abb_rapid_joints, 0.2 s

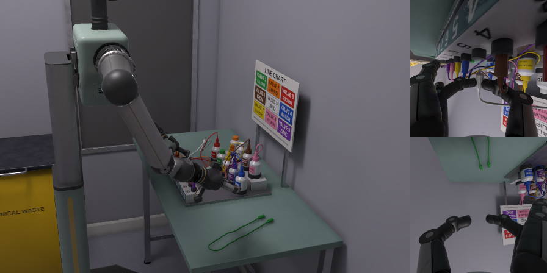R joints 43 103 -108 113 34 5 -16, 423 -505 227, 86 20 -47, -23 97 -1, 24, tips 0 -22 129, 23 99 132, 0 20 131, -23 102 129. L joints 29 40 -97 110 21 -21 -54, 389 -53 103, 51 -72 -47, 81 58 0, 6, tips 0 14 129, 23 -77 145, 0 -10 132, -23 -77 145. Torso joints 927. Base. Camera -143 -1787 993, 31 87 -39, 95 -32 3
T_ROB_R: MoveAbsJ [42.8,102.6,-107.8,112.8,34.2,5.1,-16.3], vmax, fine, tool0;
T_ROB_R: g_MoveTo 23.9;
T_ROB_R: Set_thumb [0.0,-21.6,128.7];
T_ROB_R: Set_index [23.0,99.2,132.2];
T_ROB_R: Set_middle [0.0,20.0,130.9];
T_ROB_R: Set_ring [-23.0,102.4,129.3];
T_ROB_L: MoveAbsJ [29.1,40.5,-96.9,110.2,21.1,-21.0,-54.5], vmax, fine, tool0;
T_ROB_L: g_MoveTo 6.4;
T_ROB_L: Set_thumb [0.0,13.7,129.1];
T_ROB_L: Set_index [23.0,-76.8,145.3];
T_ROB_L: Set_middle [0.0,-10.4,131.5];
T_ROB_L: Set_ring [-23.0,-76.6,145.5];
Set_torso [927.1];
Set_base [0.0,0.0,0.0];

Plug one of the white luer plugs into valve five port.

T_ROB_R: g_MoveTo 23.8;
T_ROB_R: Set_thumb [0.0,-21.4,128.7];
T_ROB_R: Set_index [23.0,103.3,128.2];
T_ROB_R: Set_middle [0.0,20.1,130.8];
T_ROB_R: Set_ring [-23.0,101.5,129.6];
T_ROB_L: MoveAbsJ [26.0,39.9,-97.9,105.7,27.2,-11.2,-57.8], vmax, fine, tool0;
T_ROB_L: g_MoveTo 0.0;
T_ROB_L: Set_thumb [0.0,4.4,123.8];
T_ROB_L: Set_index [23.0,-77.8,145.3];
T_ROB_L: Set_middle [0.0,4.9,122.3];
T_ROB_L: Set_ring [-23.0,-76.8,145.4];
Set_base [-0.2,0.0,0.0];
